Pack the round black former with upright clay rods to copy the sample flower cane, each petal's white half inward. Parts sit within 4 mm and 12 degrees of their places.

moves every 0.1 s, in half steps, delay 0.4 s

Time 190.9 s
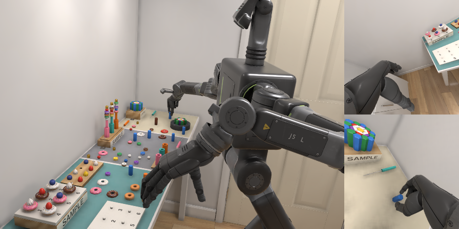C520 R509663719500600500470500595014t515526624i515567625m506544574r490540566l479539559e561597634 L508595390500600500600500508096t515512623i521394624m504394625r487393622l472396602e606562376

Rt500503500i500495500
Rt500503500i500495500
Rt500503500i500495500
Rt501500500i500498499
Rt501504499i501494498m500500499r500500499l500500499
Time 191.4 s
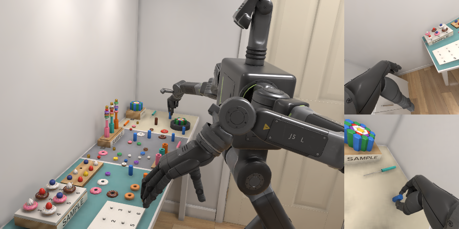C520 R509663719500600500470500595007t515531624i515562626m506543574r490540566l479539559e561597634 L508595390500600500600500508096t515512623i521394624m504394625r487393622l472396602e606562376

Rt501508498i501492497m500500497r500500497l500500497
hold
R498496499t500509498m500500497r500500497
R498494499i501492498m500500497r500500497l501501498
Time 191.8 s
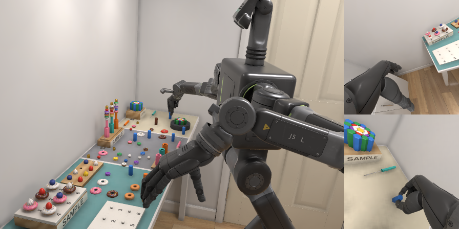C520 R509663719500600500470500595006t515531624i516559626m506543574r490540566l479539559e561597634 L508595390500600500600500508096t515512623i521394624m504394625r487393622l472396602e606562376

R498490499m500500497l501501498
R498486499m500500497r500500497l500501498e509488505
R498478499
R498468499m500500497r500501497l500500498
